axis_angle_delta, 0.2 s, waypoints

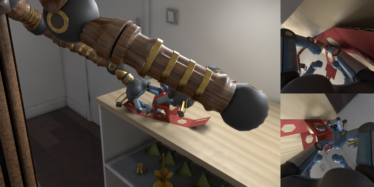R 584 -33 108, -2 81 -59, -1 59 81, 14, tips 0 0 179, 34 0 132, 0 34 132, -34 0 132. L 616 38 14, 28 -73 -62, -22 58 -78, 14, tips 0 0 178, 34 0 132, 0 -34 132, -34 0 132. Base. Camera -297 -961 725, 57 71 -42, 77 -64 -2

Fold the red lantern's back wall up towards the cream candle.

right position: 0.0 0.0 0.0; gripper: 1.6; thumb: 0.0 -0.2 0.1; index: 0.0 0.0 0.0; middle: 0.0 0.0 0.1; ring: 0.0 0.0 0.0
left position: 0.0 0.0 -0.2; rotation: 0.84 0.53 -0.13 0.1; gripper: 2.1; thumb: 0.0 0.7 0.4; index: 0.0 0.0 0.0; middle: 0.0 0.0 0.0; ring: 0.0 0.0 0.0
base: 0.0 0.0 0.0
